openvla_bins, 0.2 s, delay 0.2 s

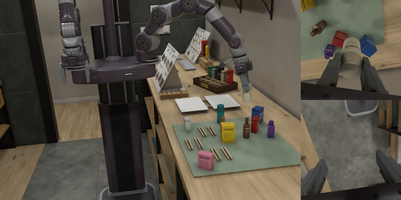R -333 -88 1445, 7 94 34, 99 -10 8, 94. L 453 -62 1511, 28 93 24, 35 -34 87, 39. Base. Camera 705, -7 -94 -34

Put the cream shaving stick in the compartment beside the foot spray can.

128 128 128 128 128 128 255 131 118 166 126 110 121 91 128 128 128
